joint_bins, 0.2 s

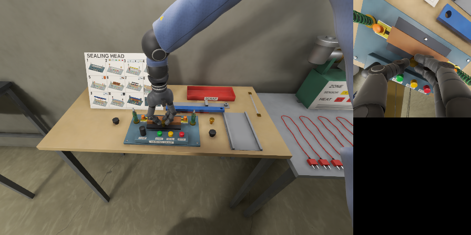R joints 129 9 -132 115 -45 21 -99, 658 23 64, 0 0 -100, 33 -95 0, 10, tips 0 -17 176, 15 14 177, -15 17 178. Torso joints 604. Base. Head -4 43. Camera 140 -9 574, 72 -5 -69, -7 -100 0

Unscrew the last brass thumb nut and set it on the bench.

133 123 120 129 139 131 53 0 128 128 128 128 128 128 128 128 128 128 128 128 128 128 128
